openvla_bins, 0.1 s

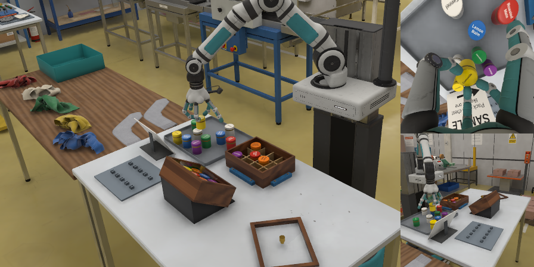R 0 -70 2041, 10 87 48, -73 39 -56, 37, tips 0 -27 133, 100 -33 139, 15 21 132, -15 22 132, -99 -32 140. Base. Camera 1044, -10 -87 -48

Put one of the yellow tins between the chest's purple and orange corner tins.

141 134 117 127 125 125 35 128 128 128 128 128 128 128 128 128 128 128 128 128 128 128 128 128 128
